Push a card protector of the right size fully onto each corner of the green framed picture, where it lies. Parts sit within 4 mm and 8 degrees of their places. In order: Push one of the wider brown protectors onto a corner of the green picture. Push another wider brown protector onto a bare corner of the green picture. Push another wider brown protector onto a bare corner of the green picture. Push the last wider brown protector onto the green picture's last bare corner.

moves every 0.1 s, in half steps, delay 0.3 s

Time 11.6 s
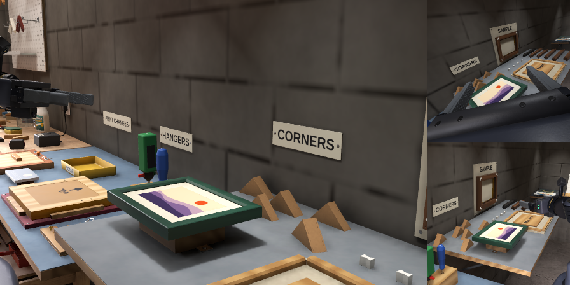C510 R440518460599510489490490401110e393477390

hold
R516506505505506506500
R539518515511516516497
R563530523518526526500
R584538529523532533500
R597544528525534534474
R605550530527534533500
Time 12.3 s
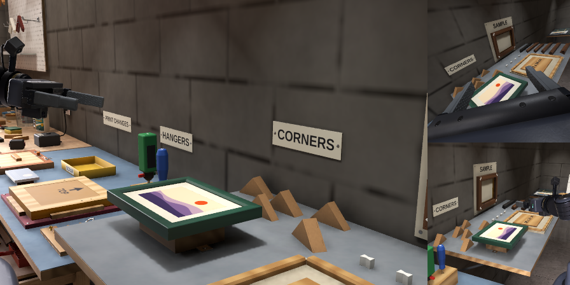C510 R448521463595522480480496402107e383473399

R610552531529534535460
R611552529529534535466
R608554527529532532500
R606554526528530529500
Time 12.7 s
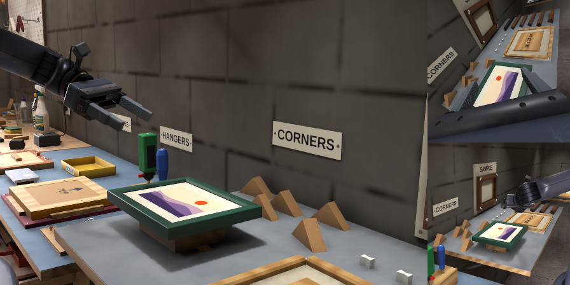C510 R470531469578550464455506411080e383468426

R596550523525528527500
R584544519523524523500
R560532513518516516500
R528514506
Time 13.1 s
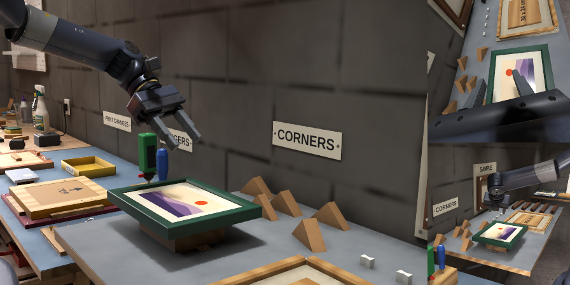C510 R493543475555573460433510426055e402470445

hold
hold
hold
hold
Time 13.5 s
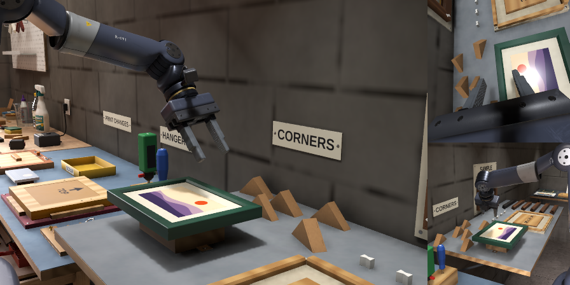C510 R501547477547580463427511432055e411473450

hold
R498498496
hold
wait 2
R500494500
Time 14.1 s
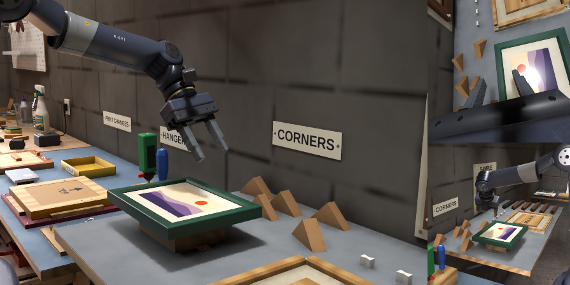C510 R500547477547580463428511432055e410472450

R500482500e502484501
R498464499e500466500
R500452497e498456499
R500448497e498458499
R500452497e498458499
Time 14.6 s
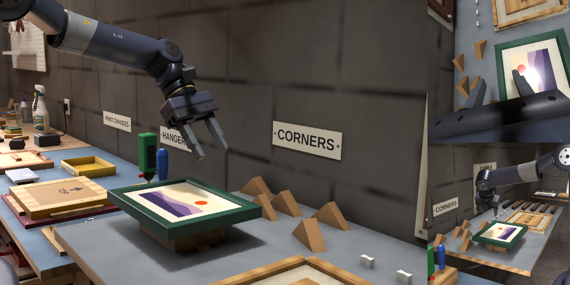C510 R500544477547580463428511432055e410469450

R498460499e500460500
R498464499e502460501
R498474499e503462502
hold
